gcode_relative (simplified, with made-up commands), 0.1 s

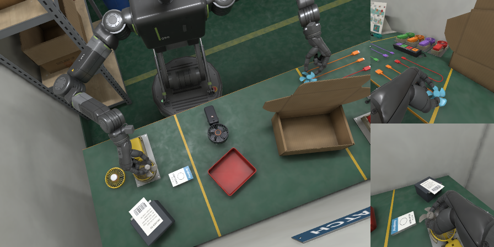R 652 -212 109, 31 55 -77, 87 -50 0, 9, tips 16 30 124, 15 63 125, 7 45 63, -11 43 56, -22 42 50. L 378 549 48, 54 -39 -75, -59 -81 0, 16, tips 15 -25 124, 15 -68 126, 6 -43 75, -10 -41 66, -21 -39 59. Base. Camera 832 7 998, -34 -4 -94, 19 98 -11

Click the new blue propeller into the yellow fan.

T1 G91 G1 X4.9 Y21.8 Z-0.1 A0.0 B0.0 C0.7 S0.0
T1 M100 (index) 0.0 1.2 0.1
T1 M100 (little) 0.6 0.1 1.0
T2 G91 G1 X2.4 Y-0.1 Z-6.2 A0.0 B0.0 C0.0 S15.5
